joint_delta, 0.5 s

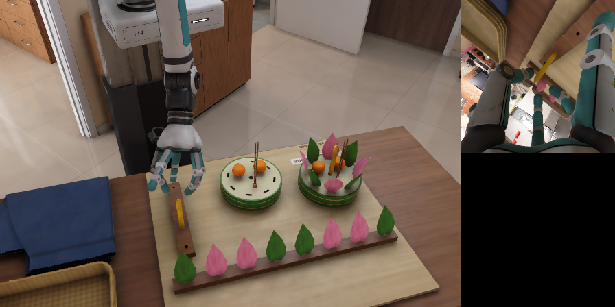R joints 5 42 128 -148 32 82, 572 -113 148, 56 -32 -77, 50 86 0, 42, tips 0 -29 147, 108 -35 133, 17 24 146, -18 24 146, -113 -36 129. Torso joints 871. Base. Camera 1191 -288 818, -67 34 -67, 46 89 -1

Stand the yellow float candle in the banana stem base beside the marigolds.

R510562445483504509480t500510500i504499496m495493500r505492500l500500500 B500500500
